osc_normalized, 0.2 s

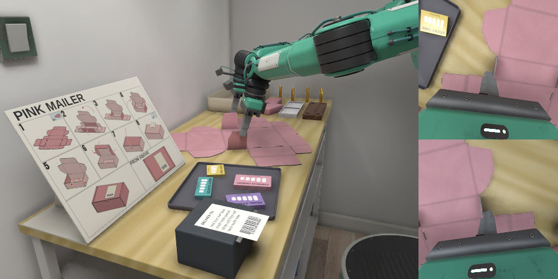R 739 -139 67, 24 7 -97, 28 -96 0, 0. L 668 109 67, 26 6 -96, 27 -96 1, 0. Base. Camera 545 1101 407, 22 -91 -34, -97 -22 -4

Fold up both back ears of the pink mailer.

[-0.038, 0.122, -0.039, 0.000, 0.000, 0.000, 1.00, 0.032, -0.125, -0.036, 0.000, 0.000, 0.000, 1.00, 0.000, 0.000, 0.000]
